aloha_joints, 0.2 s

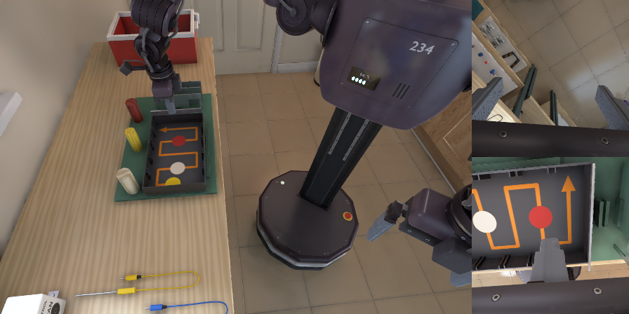R joints 16 122 -37 118 -60 20 -20, 306 -492 963, -2 2 -100, -79 -62 0, 0. L joints 139 32 -122 108 -75 38 159, 451 148 1107, 0 0 -100, 0 100 0, 110. Torso joints 727. Base. Camera 690 -22 1500, -50 -31 -80, -54 84 1
[2.430, 0.556, -2.126, 1.879, -1.316, 0.656, 2.775, 1.00, 0.280, 2.126, -0.648, 2.059, -1.050, 0.345, -0.348, 0.00, 0.727, 0.000, 0.000, 0.000]

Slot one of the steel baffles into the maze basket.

[2.430, 0.557, -2.126, 1.880, -1.316, 0.656, 2.775, 1.00, 0.206, 2.134, -0.588, 2.058, -1.120, 0.311, -0.340, 0.00, 0.727, 0.000, 0.000, 0.000]
